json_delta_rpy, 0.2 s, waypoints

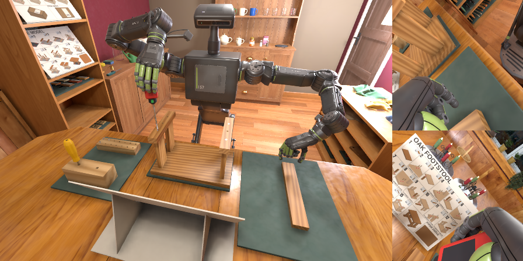R 488 -124 1162, 10 -13 -99, 98 18 7, 35, tips 4 20 123, 22 68 125, 5 72 125, -13 76 121, -28 80 110. L 363 411 840, 13 0 -99, 1 100 0, 40, tips 15 -9 124, 15 -84 125, 6 -44 74, -10 -40 66, -21 -39 60. Base. Camera 1055 164 1397, -81 -20 -56, -24 97 0

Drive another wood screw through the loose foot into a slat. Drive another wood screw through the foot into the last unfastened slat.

{"right": {"position": {"x": 0.1, "y": -0.5, "z": -5.9}, "rotation": {"roll": -0.1, "pitch": 0.0, "yaw": 0.0}, "grip": 0.22, "thumb": {"thumb_x": 4.2, "thumb_y": 31.9, "thumb_z": -9.9}, "index": {"index_x": -1.5, "index_y": -14.2, "index_z": -4.8}, "middle": {"middle_x": -0.2, "middle_y": -9.3, "middle_z": -3.0}, "ring": {"ring_x": 0.7, "ring_y": -2.9, "ring_z": 0.0}, "little": {"little_x": 0.4, "little_y": -0.3, "little_z": 0.0}}, "left": {"position": {"x": 0.0, "y": -0.1, "z": 0.1}, "thumb": {"thumb_x": 0.0, "thumb_y": -0.1, "thumb_z": 0.0}, "index": {"index_x": 0.7, "index_y": 0.7, "index_z": 0.1}, "middle": {"middle_x": 0.0, "middle_y": 0.0, "middle_z": 0.1}, "ring": {"ring_x": 0.0, "ring_y": 0.1, "ring_z": 0.0}, "little": {"little_x": 0.2, "little_y": 0.0, "little_z": 0.0}}}
